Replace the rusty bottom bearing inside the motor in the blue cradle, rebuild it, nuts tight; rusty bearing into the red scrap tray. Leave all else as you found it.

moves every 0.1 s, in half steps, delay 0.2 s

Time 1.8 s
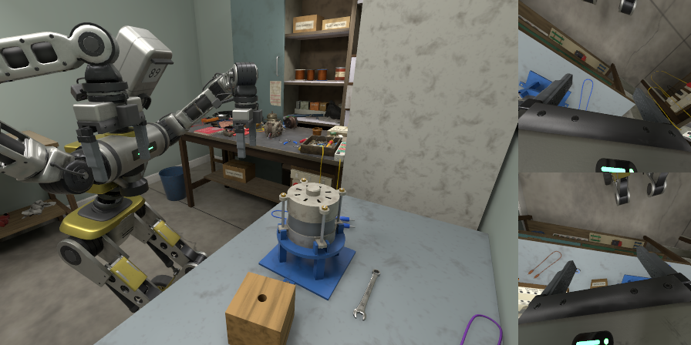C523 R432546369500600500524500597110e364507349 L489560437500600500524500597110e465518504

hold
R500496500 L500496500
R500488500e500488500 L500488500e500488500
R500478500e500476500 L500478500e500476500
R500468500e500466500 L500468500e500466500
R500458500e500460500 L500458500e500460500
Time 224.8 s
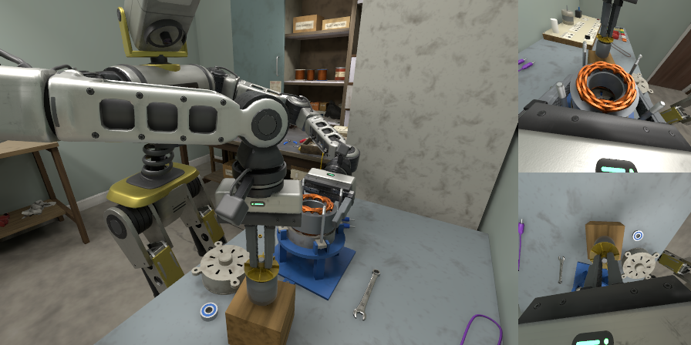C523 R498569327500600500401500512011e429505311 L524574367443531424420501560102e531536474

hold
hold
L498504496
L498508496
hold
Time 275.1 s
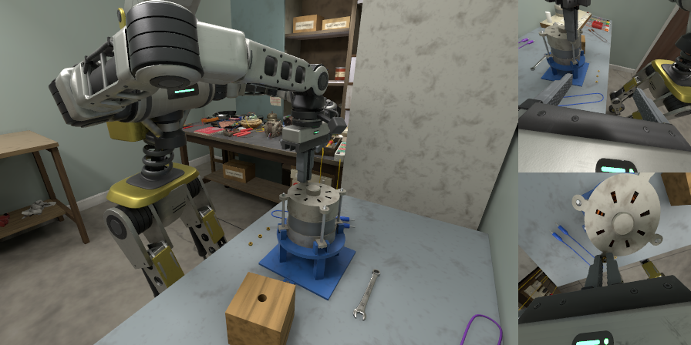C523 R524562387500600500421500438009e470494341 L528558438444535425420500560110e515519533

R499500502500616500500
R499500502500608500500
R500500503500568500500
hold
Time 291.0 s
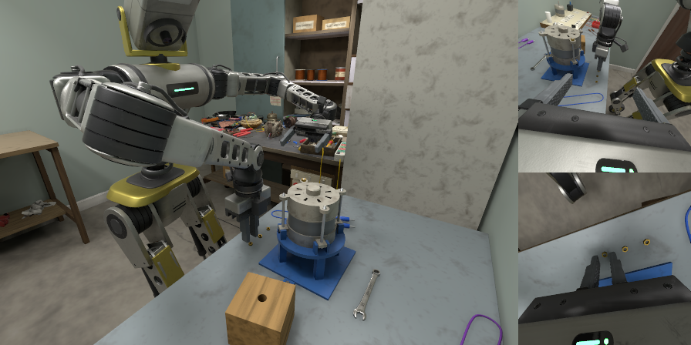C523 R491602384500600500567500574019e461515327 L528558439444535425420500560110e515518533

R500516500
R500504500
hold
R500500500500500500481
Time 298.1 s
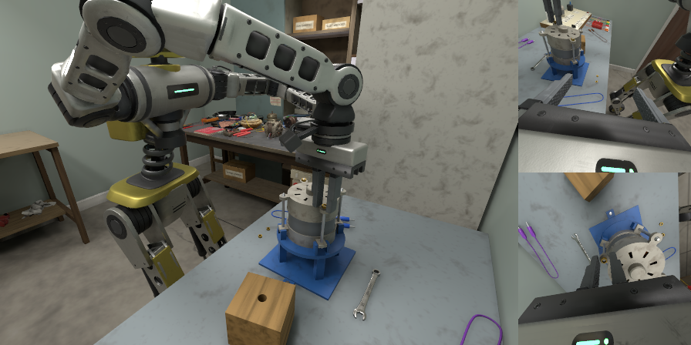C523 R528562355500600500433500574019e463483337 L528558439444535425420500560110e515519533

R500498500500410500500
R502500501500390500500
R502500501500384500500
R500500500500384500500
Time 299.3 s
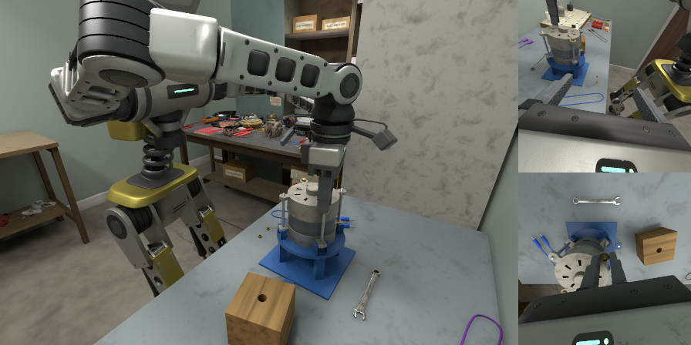C523 R528562355500600500470500405019e462493331 L528558439444535425420500560110e515519533

R500500500500384500500
R500502500500384500500
R500500500500384500500e501508498
R500500500500384500500
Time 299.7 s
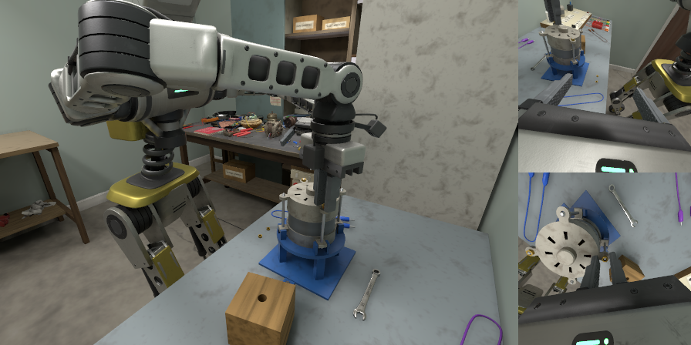C523 R529562355500600500554500416019e462496330 L528558439444535425420500560110e515519533

R500500500500384500500
R500500500500386500500
R500500500500386500500
R500500500500384500500e498502499
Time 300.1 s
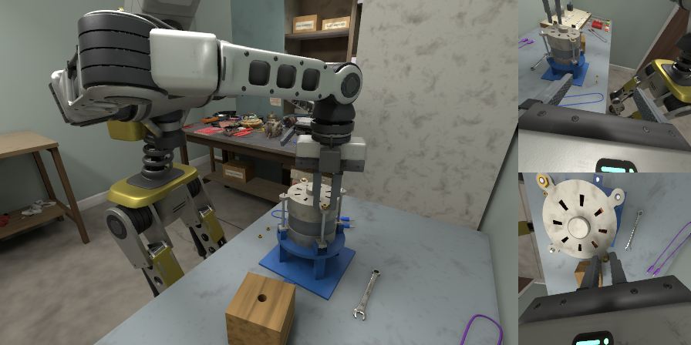C523 R529562355500600500599500487019e462498330 L528558439444535425420500560110e515519533

R500500500500384500500
R500500500500384500500
R500502500500392500481
R500500500500432500500
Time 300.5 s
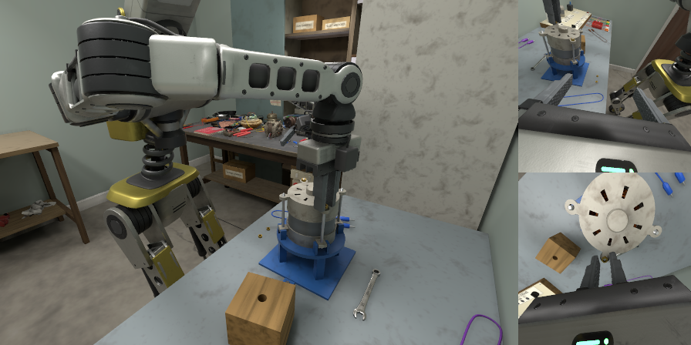C523 R529561355500600500574500567019e462500329 L528558439444535425420500560110e515519533

hold
hold
R500500503500508500500
R500500503500548500500
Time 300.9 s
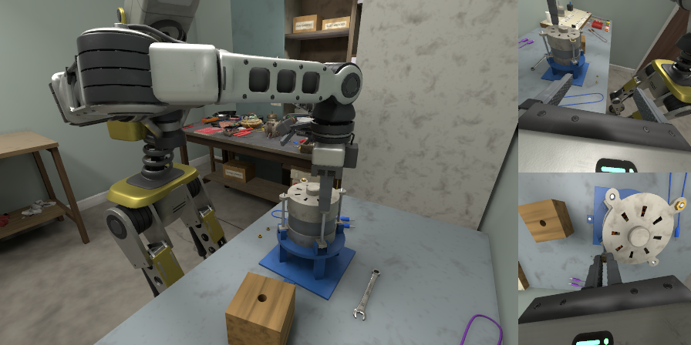C523 R528562355500600500531500595009e461501329 L528558439444535425420500560110e515519533

R502500501500592500500
R502500501500612500500e502490504
R500500500500614500500
R500500500500616500500
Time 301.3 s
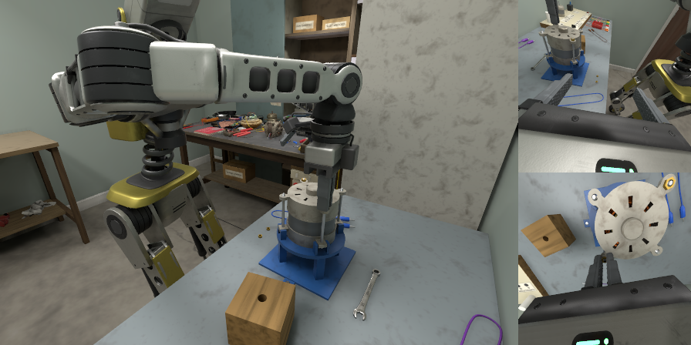C523 R529562355500600500562500578009e462501329 L528558438444535425420500560110e515519533

R500500500500616500500e500490503
R499500502501616498500
R499500502501616498500
R499500502502616501500e500484506
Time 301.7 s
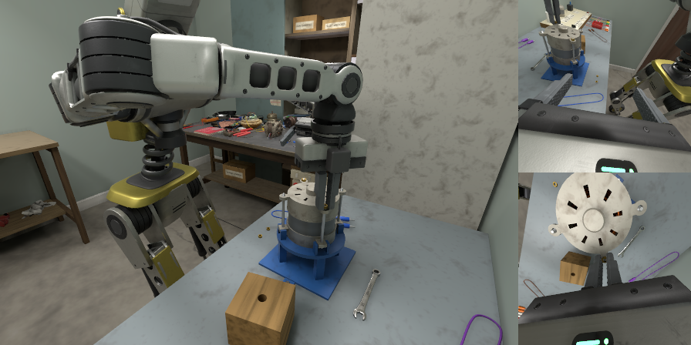C523 R529562355500600500600500503009e462499330 L528558439444535425420500560110e515519533

R499500502502616501500
R497500500500616500500
R497500500500614500500
R499500502502614501500
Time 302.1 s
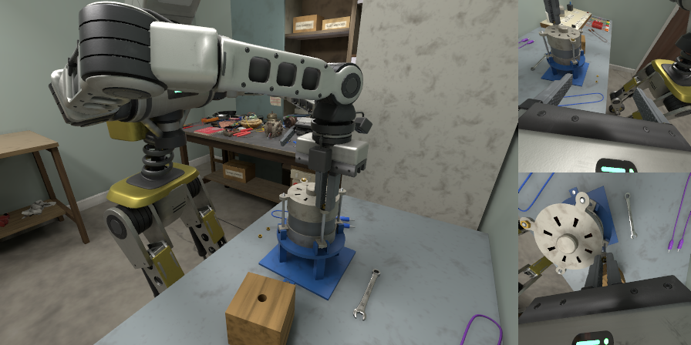C523 R529562355500600500566500425009e462496330 L528558439444535425420500560110e515519533

R497500503502616501500
R497500503502616501500e501480508
R497500503502616501500
R497500503502616501500
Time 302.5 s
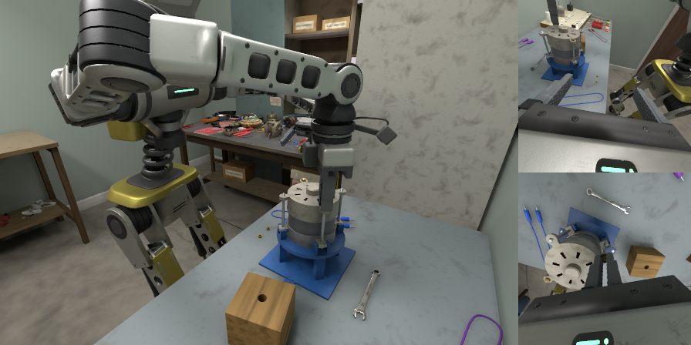C523 R529562355501600500497500400009e462494331 L528558438444535425420500560110e515519533

R497500503502614501500
R497500503502614501500
R497500503502616501500
R499500504502616501500
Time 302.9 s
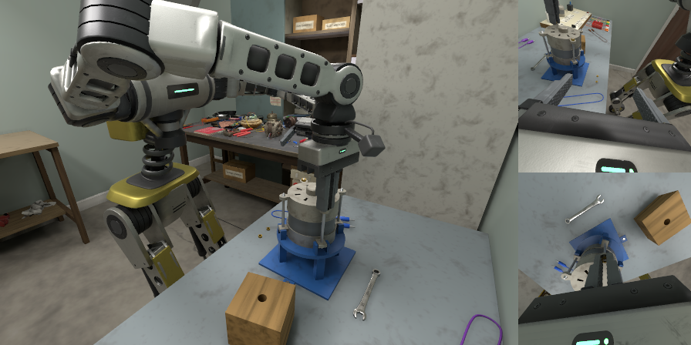C523 R529562355501600500415501447009e462490333 L528558438444535425420500560110e515519533

R499500504500614503500e504478517
R499500504502614501500
R499500504500608500500
R499500504500568500500
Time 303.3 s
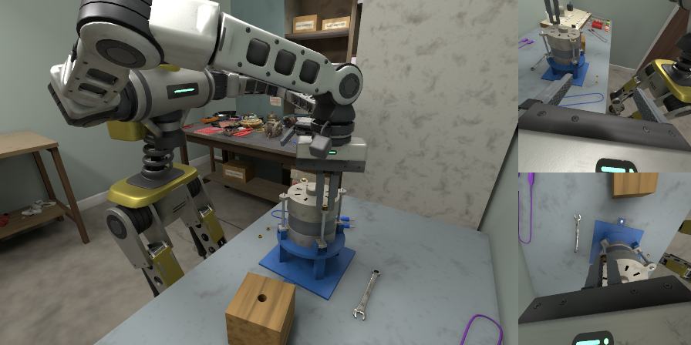C523 R529562355500600500405500531009e462486335 L528558438444535425420500560110e515519533

R500500503502524501500
hold
hold
R500500503500498500510
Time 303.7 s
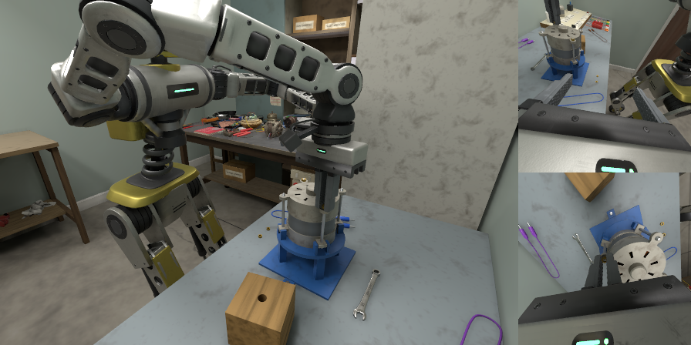C523 R529562355500600500433500575009e463484337 L528558438444535425420500560110e515519533

hold
hold
hold
R500500500500492500500
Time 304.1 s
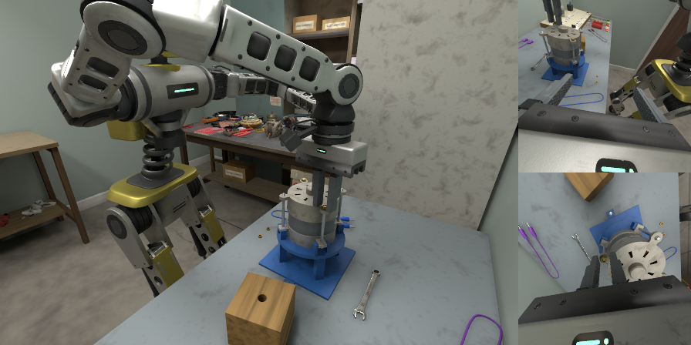C523 R529562355500600500433500574019e463484337 L528558439444535425420500560110e515519533

R500500500500452500500
R500500500500408500500
R498500499500388500500
R500500500500386500500
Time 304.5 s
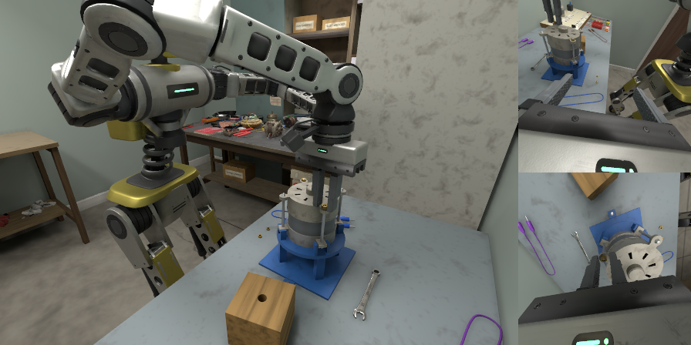C523 R529562355500600500422500563019e463485337 L528558439444535425420500560110e515519533

R500500500500384500500
R500500500500384500500
R500500500500384500500
R500500500500384500500e500512494
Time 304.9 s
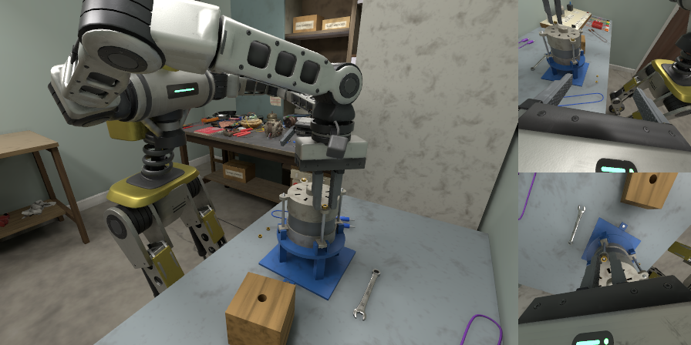C523 R529562355500600500401500483019e462489334 L528558439444535425420500560110e515519533

R500500500500384500500
R500500500500386500500
R500500500500386500500
R500500500500384500500
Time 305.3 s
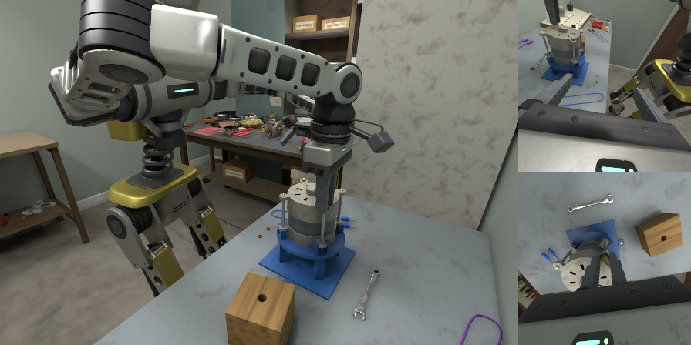C523 R529562355500600500450500413019e462492332 L528558439444535425420500560110e515519533

R500502500500384500500e498508496
R500502500500384500500
R500500500500384500500
R500500500500384500500
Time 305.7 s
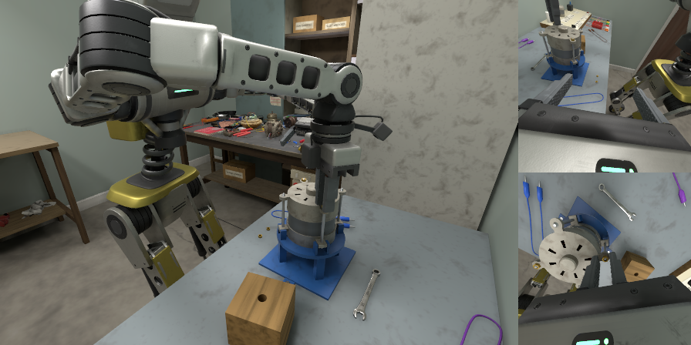C523 R529562355500600500524500403019e462495331 L528558439444535425420500560110e515519533

R500500500500384500500
R500500500500384500500
R500500500500386500500e497504497
R500500500500386500500
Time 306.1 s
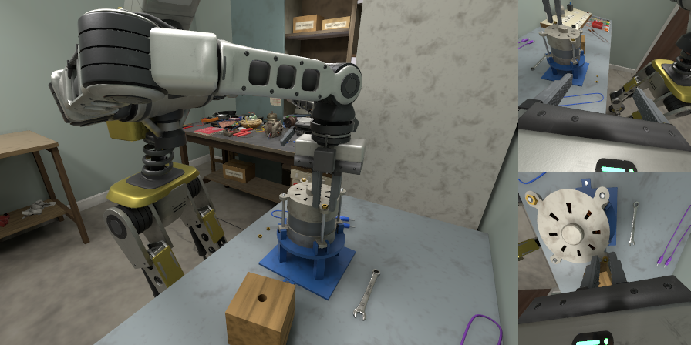C523 R528562355500600500594500466019e462498330 L528558439444535425420500560110e515519533

R500500500500384500500
R500500500500384500500
R500500500500384500500
R500500500500392500481
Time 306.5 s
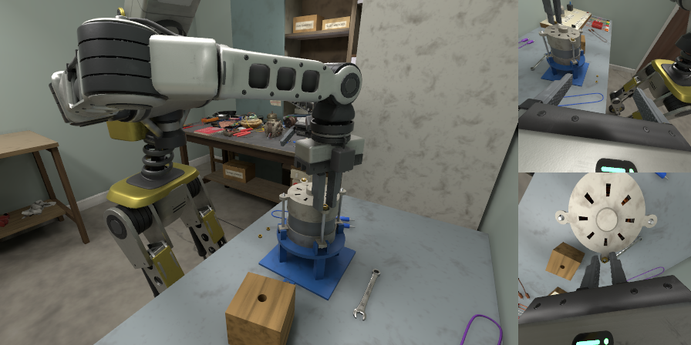C523 R529562355500600500587500550019e461500329 L528558439444535425420500560110e515519533

R500500500500432500500
hold
R502500501
R502500501500508500500
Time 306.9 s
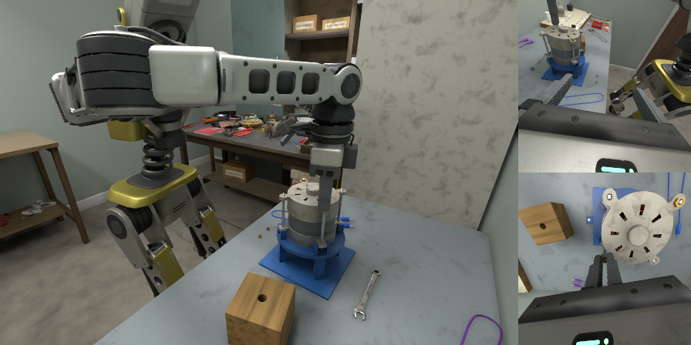C523 R528562355500600500532500595009e461502328 L528558438444535425420500560110e515519533

R502500501500548500500e500490503
R502500501500592500500
R502500501500612500500
R502500501500616500500
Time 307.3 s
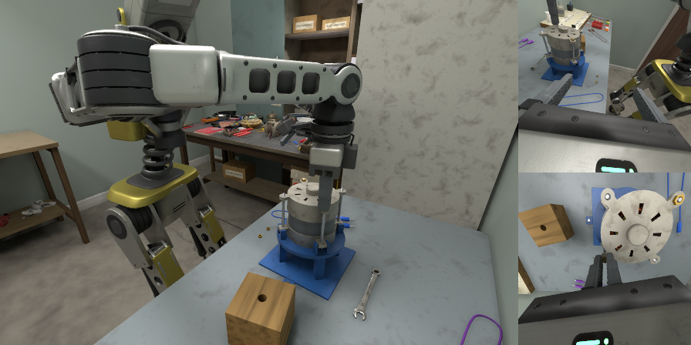C523 R528562355500600500545500589009e462501329 L528558438444535425420500560110e515519533

R500500500500616500500
R500500500500616500500e500488503
R500500500500616500500
R500500500500616500500
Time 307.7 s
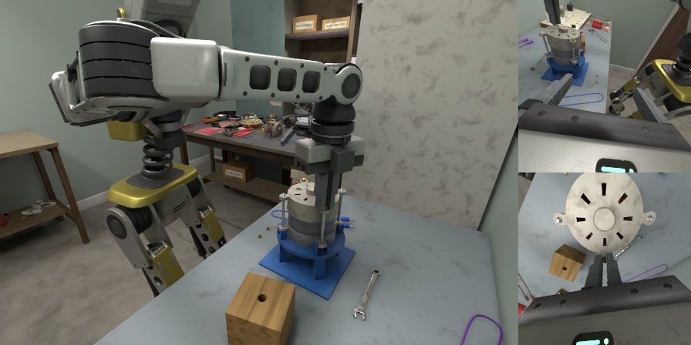C523 R529562355500600500594500535009e462500329 L528558439444535425420500560110e515519533

R497500500500614500500
R497500500500614500500e499484504
R497500500500616500500
R497500500500616500500
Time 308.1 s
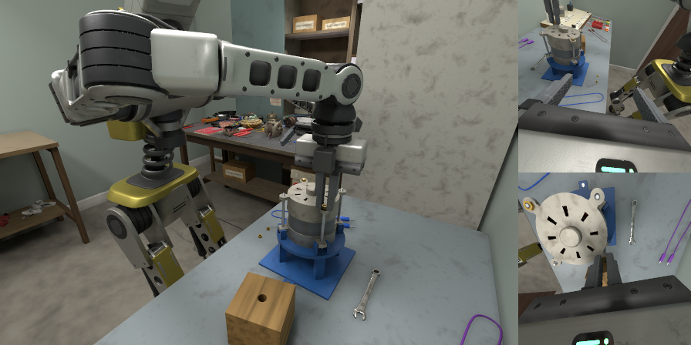C523 R529562355500600500581500442009e462498330 L528558439444535425420500560110e515519533

R496500502502616501500
R496500502502616501500
R496500502500616503500e502480510
R497500503500614503500
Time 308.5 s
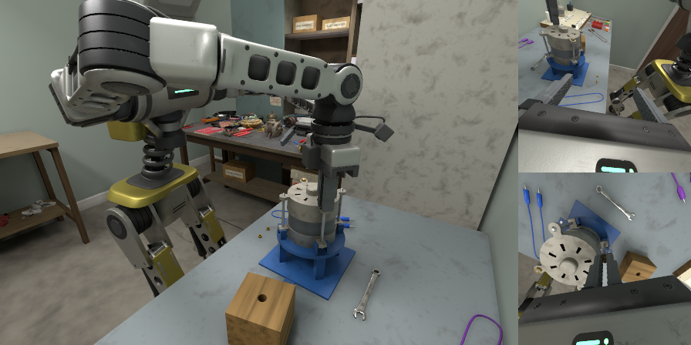C523 R529562355501600500507500400009e461495331 L528558438444535425420500560110e515519533

R497500503502614501500
R496500505502616501500
R496500505502616501500
R496500505502614501500
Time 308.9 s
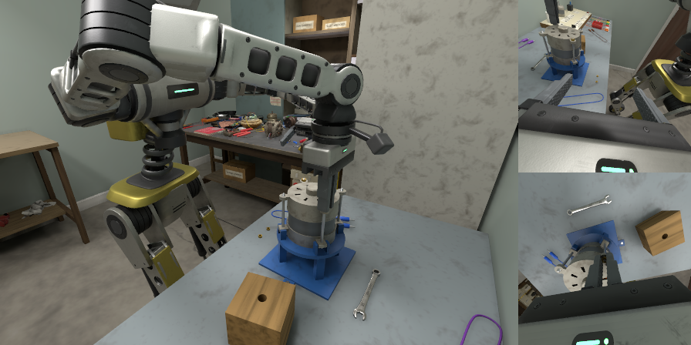C523 R529562355501600500429500430009e462491332 L528558438444535425420500560110e515519533

R498500506502614501500
R499500504502616501500e503478515
R499500504502616501500
R499500504500608500500
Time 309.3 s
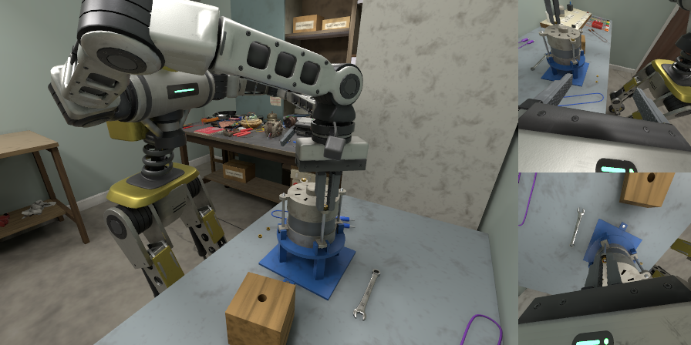C523 R529562355500600500400500510009e462488334 L528558438444535425420500560110e515519533

R499500504500566500500
R500500506500524500500
hold
hold
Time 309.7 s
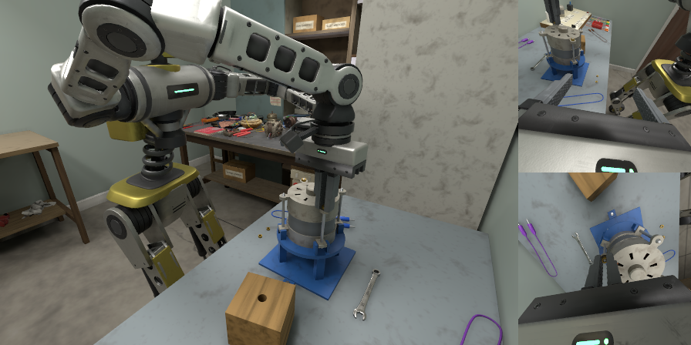C523 R528562355500600500432500573009e462484337 L528558438444535425420500560110e515519533

R502500504501498498510
hold
hold
hold
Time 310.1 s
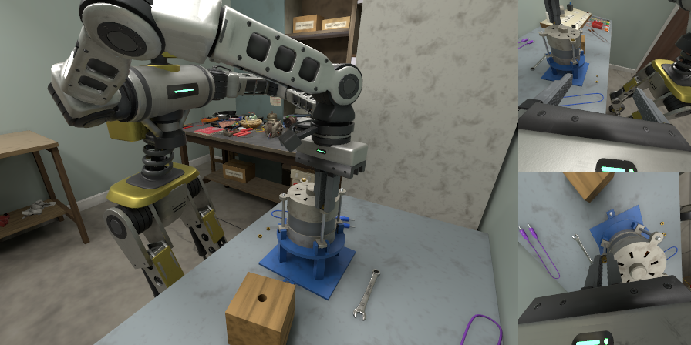C523 R529562355500600500434500575019e462484337 L528558438444535425420500560110e515519533

R498500499500490500500
R500500500500450500500
R500500500500408500500
R500500500499390502500
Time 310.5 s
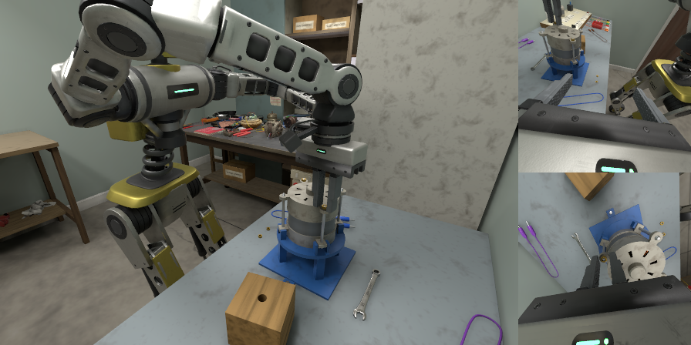C523 R529562355501600500431500573019e462484337 L528558439444535425420500560110e515519533

R500500500500386500500
R500500500500384500500
R498500499500384500500
R500500500500384500500
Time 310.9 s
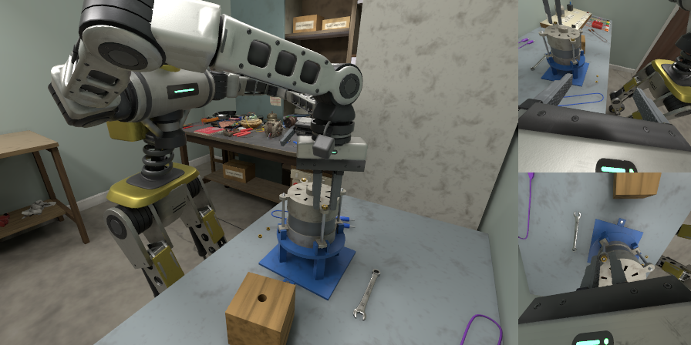C523 R529562355500600500401500516019e462488334 L528558439444535425420500560110e515519533

R500500500500384500500e500510494
R500502500500384500500
R500500500500384500500
R500500500500386500500
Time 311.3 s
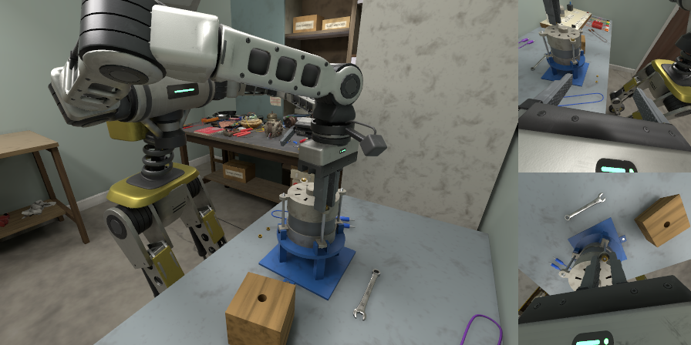C523 R529562355500600500432500426019e462492332 L528558439444535425420500560110e515519533

R500500500501386498500
R500500500500384500500
R500500500500384500500e498504499
R502500501500384500500
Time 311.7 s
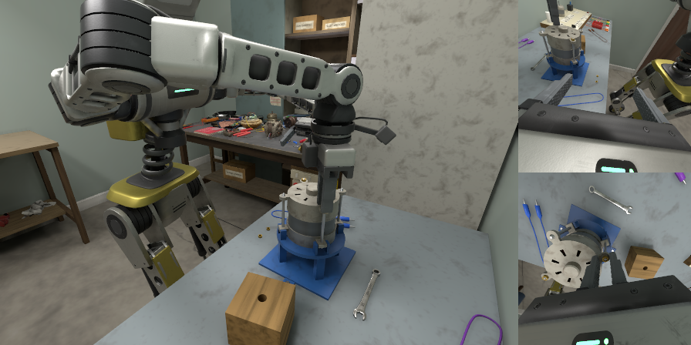C523 R529562355500600500512500401019e462495331 L528558439444535425420500560110e515518533

R500500500500384500500
R500500500500384500500
R500500500501384498500
R500500500500384500500
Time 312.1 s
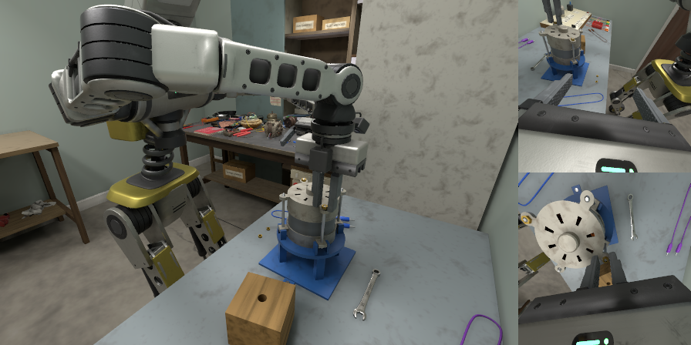C523 R529562355500600500578500437019e462497330 L528558439444535425420500560110e515519533

R498500499500384500500
R500500500500386500500e498502499
R500500500500386500500
R502500501500384500500
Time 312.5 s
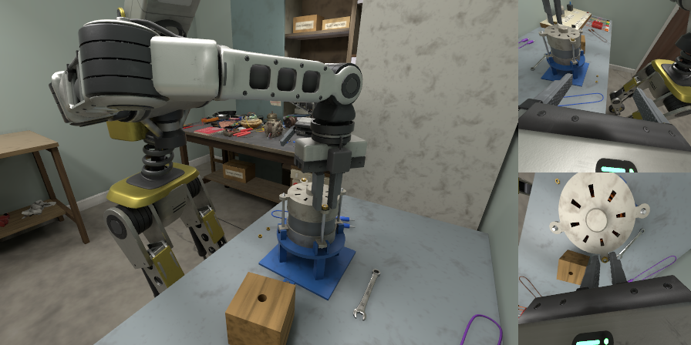C523 R529562355500600500598500520019e462500329 L528558439444535425420500560110e515519533

R500502500500392500481
R498500499500432500500
R500500500500476500500
hold
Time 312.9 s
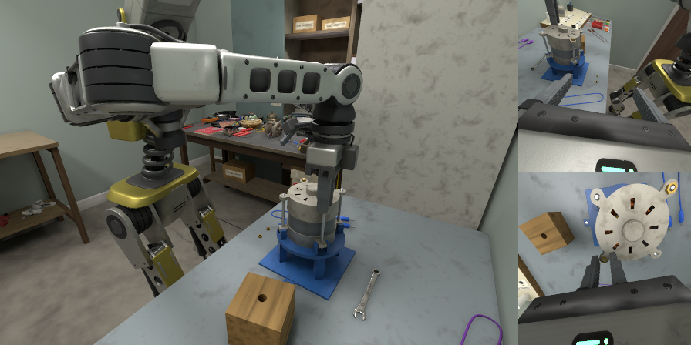C523 R529562355500600500541500591014e462502329 L528558439444535425420500560110e515519533

R500500503500508500500
R500500503500548500500
R500500503500592500500
R502500501500612500500e502488504
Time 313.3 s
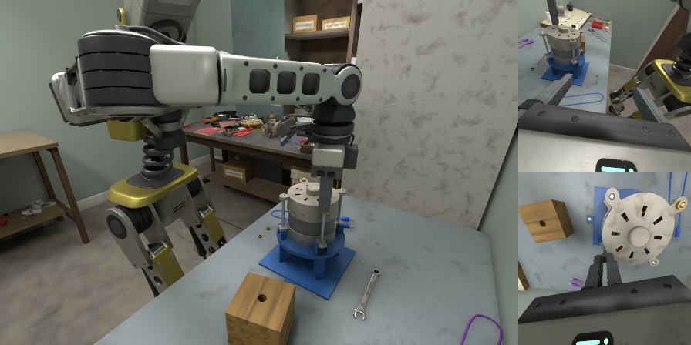C523 R528562355500600500533500594009e462502329 L528558438444535425420500560110e515519533

R502500501500616500500
R500500500500616500500
R500500500501616498500
R499500502500616500500
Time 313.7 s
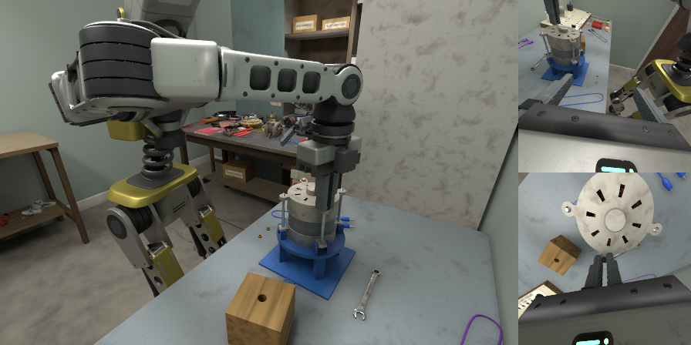C523 R529562355500600500589500545009e462500329 L528558439444535425420500560110e515519533

R499500502500616500500e497484503
R499500502500616500500
R499500502500614500500
R499500502500614500500
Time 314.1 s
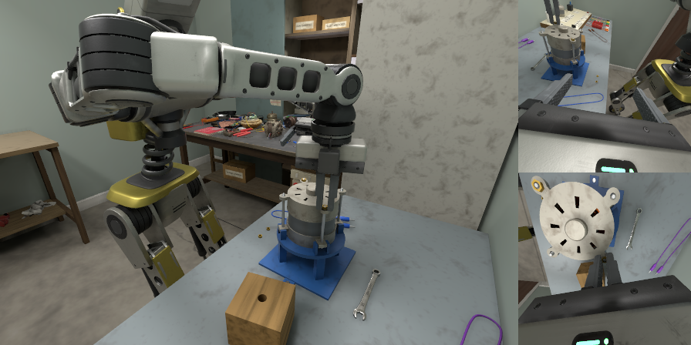C523 R529562355500600500592500460009e462498330 L528558438444535425420500560110e515519533

R499500502502616501500
R497500503502616501500e500486506
R497500503500616500500
R497500503500616500500
